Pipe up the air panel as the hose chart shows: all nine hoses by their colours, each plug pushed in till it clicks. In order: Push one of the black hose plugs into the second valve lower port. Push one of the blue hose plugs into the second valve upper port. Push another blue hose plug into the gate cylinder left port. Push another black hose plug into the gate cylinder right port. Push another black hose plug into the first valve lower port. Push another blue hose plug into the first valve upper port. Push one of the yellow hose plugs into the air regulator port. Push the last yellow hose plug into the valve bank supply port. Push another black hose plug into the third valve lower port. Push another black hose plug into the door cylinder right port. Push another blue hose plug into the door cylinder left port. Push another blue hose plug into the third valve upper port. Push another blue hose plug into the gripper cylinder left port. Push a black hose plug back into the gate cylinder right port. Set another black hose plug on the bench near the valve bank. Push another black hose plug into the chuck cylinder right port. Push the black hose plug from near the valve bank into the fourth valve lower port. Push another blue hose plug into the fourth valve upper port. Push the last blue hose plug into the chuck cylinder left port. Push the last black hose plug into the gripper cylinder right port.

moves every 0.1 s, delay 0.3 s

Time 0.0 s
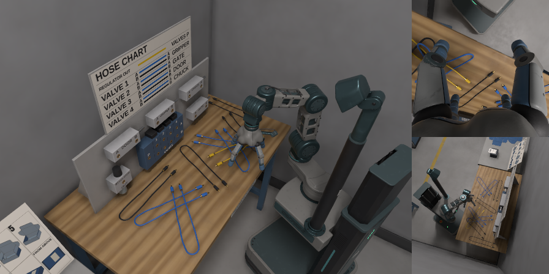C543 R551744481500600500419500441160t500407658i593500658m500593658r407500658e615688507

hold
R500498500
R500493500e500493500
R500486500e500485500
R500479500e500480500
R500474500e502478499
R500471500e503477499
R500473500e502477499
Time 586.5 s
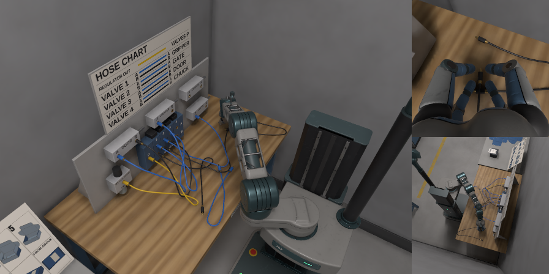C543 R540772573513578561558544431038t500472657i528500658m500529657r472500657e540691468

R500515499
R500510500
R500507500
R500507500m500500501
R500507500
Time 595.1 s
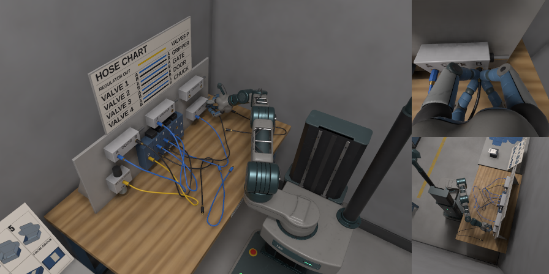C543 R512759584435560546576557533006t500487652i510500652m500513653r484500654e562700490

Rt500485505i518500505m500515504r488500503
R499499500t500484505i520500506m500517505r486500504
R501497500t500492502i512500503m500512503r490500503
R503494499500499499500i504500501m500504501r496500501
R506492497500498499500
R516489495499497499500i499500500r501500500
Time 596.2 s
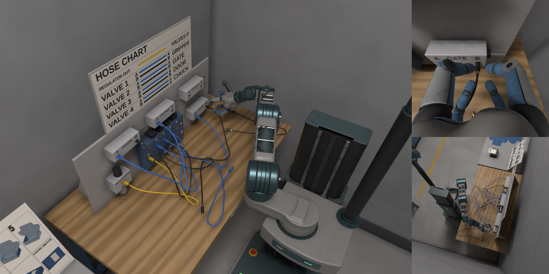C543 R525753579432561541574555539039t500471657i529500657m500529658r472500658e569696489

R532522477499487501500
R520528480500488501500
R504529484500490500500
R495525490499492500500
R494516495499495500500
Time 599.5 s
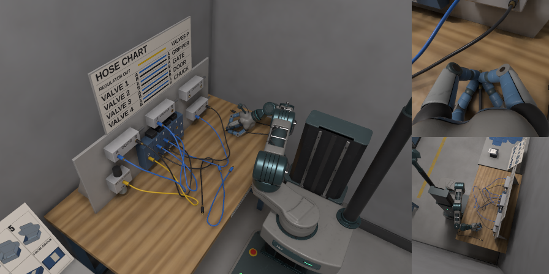C543 R538781565422562514555555563011t500488650i505500648m500518654r482500654e588713501

R500477499
R500481500e501483500
R500489500e502488503
hold
hold
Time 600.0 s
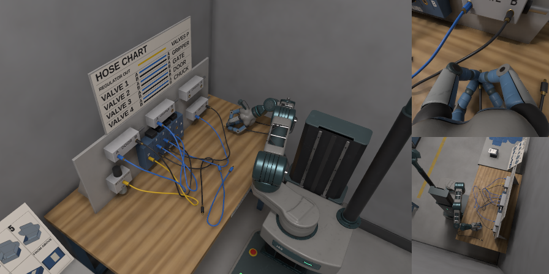C543 R537771565422562513555555563010t500488651i505500648m500518654r482500654e587706500

hold
R500499500
hold
hold
hold
hold
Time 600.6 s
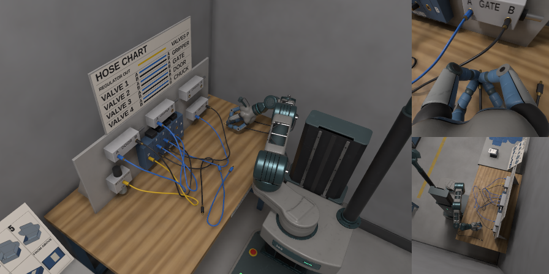C543 R538770565422562513555556563010t500488651i505500648m500518654r482500654e587704500

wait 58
R502493499500499499500
R505484497500498498500e503486501
R508473496499496496500e505473501
R509467494499495495500e506467501
R504469489499494495500e503467499
R494475484499493496500e498470497
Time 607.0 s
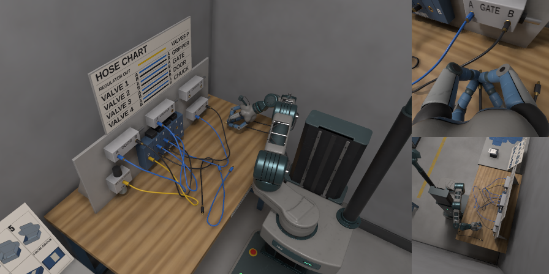C543 R539766564423563512555555564010t500488651i505500648m500518654r482500654e588698500

R481484478500491498500e490477494
R473491474500490500500e486482493
R468495471500489500500e483485494
R468497471500490500500
R469500473500492500500
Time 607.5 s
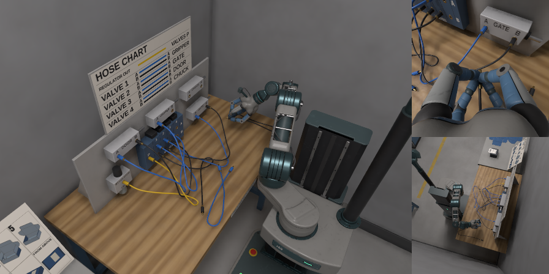C543 R536753556427568501549552570010t500488651i505500648m500518654r482500654e586684497

R470504474499494500500
R471507476499496500500
R472508478500497500500
R472509478
R474510479500498499500
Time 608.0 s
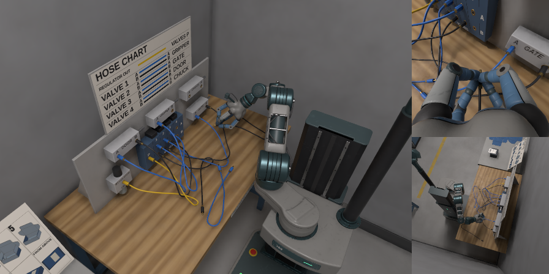C543 R519753541427568490538552576010t500488651i505500648m500518654r482500654e574679492

R481513484500498499500
R487515490
R493517495500500499500
R497518497
R498516498
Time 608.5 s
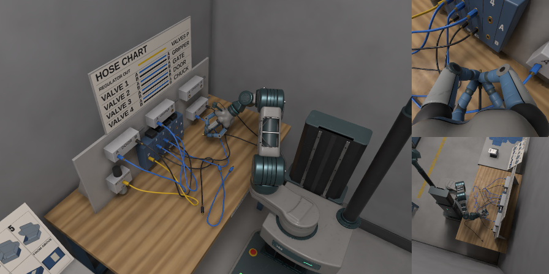C543 R505760530428568488535552578010t500488651i505500648m500518654r482500654e566678488

R499512499500500499500i487500491r528500481
R499506499t500503498i495500497m500480488r520500488
Rt500492504i510500505m500497498r504500498
R500501500t500484507i521500509m500509503r491500503
Rt500485506i521500508m500511503r489500503
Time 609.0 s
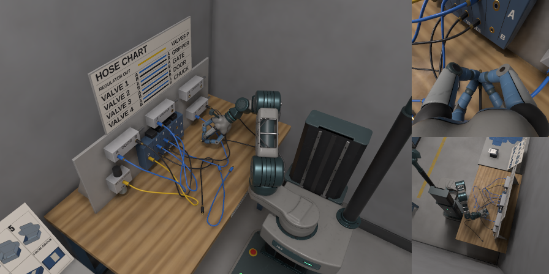C543 R504767529429569488536551578010t500488651i506500648m500518654r482500654e564681489

Rm500511503r489500503
Rm500506502r495500502
Ri503500501m500501500r499500500
Rm500499500
hold
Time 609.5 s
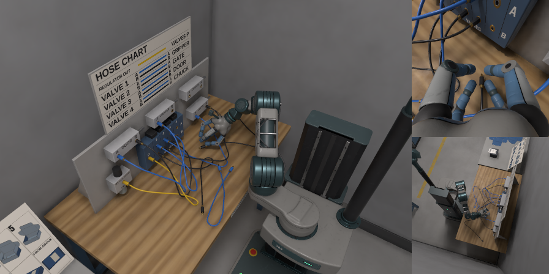C543 R504767529429569488536551578038t500472657i527500657m500529657r471500657e564681489

hold
R500498500
R500494500
R500488500
R500484500
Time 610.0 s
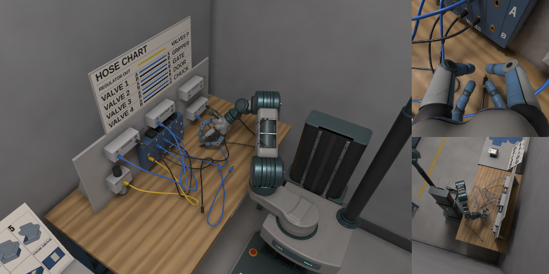C543 R504767529429569488536551578038t500472657i528500657m500529658r471500657e564681489

R500485500
R500489500
R500494500
hold
hold
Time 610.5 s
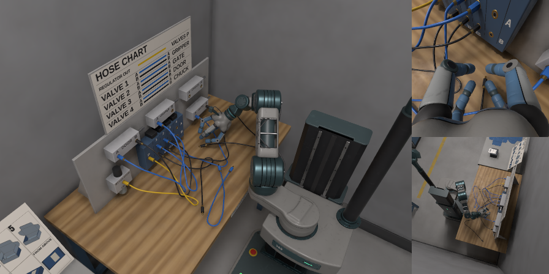C543 R504760529429570488536551578038t500472657i528500657m500529658r471500657e564677487

R506496504500503500500
R512492510500506501500
R520487518500511502500
R525483524500515502500
R528482526500517502500
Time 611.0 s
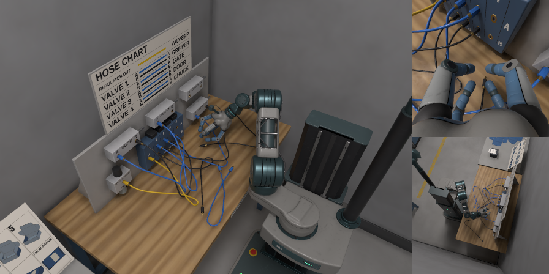C543 R506759531429569490539551577038t500471657i528500657m500529658r471500657e566676486

R528484528500518502500
R526491531500518502500
R524497534501518501500
R522501535501518501500
R521502535501518502500
